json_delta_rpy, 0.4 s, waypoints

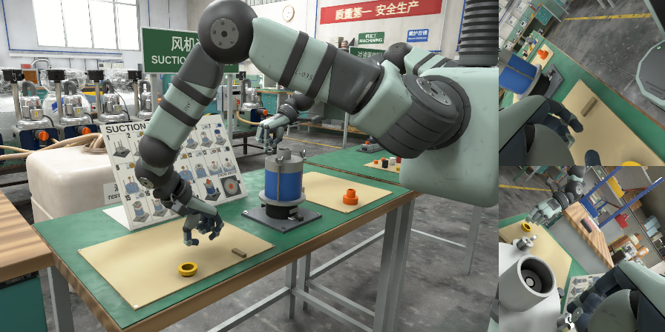R 556 20 187, 5 29 -96, 15 94 29, 0, tips 18 37 67, 14 41 105, 5 37 62, -8 34 56. L 414 351 57, 0 0 -100, 4 100 0, 15, tips 14 -20 90, 14 -59 92, 6 -37 63, -8 -34 55. Base. Camera -164 769 416, 70 -67 -26, -69 -73 1

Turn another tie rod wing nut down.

{"right": {"position": {"x": -13.1, "y": -17.9, "z": 37.2}, "rotation": {"roll": 0.4, "pitch": -0.2, "yaw": -7.2}, "thumb": {"thumb_x": 0.2, "thumb_y": 0.4, "thumb_z": -0.3}, "index": {"index_x": -0.3, "index_y": 2.1, "index_z": 0.7}, "middle": {"middle_x": 0.0, "middle_y": 0.0, "middle_z": -0.1}, "ring": {"ring_x": -0.2, "ring_y": -0.6, "ring_z": -0.1}}, "left": {"position": {"x": 0.7, "y": 0.2, "z": -0.3}, "thumb": {"thumb_x": 0.1, "thumb_y": 0.1, "thumb_z": 0.1}, "index": {"index_x": 0.0, "index_y": -0.3, "index_z": -0.1}, "middle": {"middle_x": 0.0, "middle_y": 0.0, "middle_z": -0.3}, "ring": {"ring_x": 0.0, "ring_y": 0.0, "ring_z": 0.1}}, "base": {"forward": 0.3, "left": 0.0, "turn_left": 0.0}}
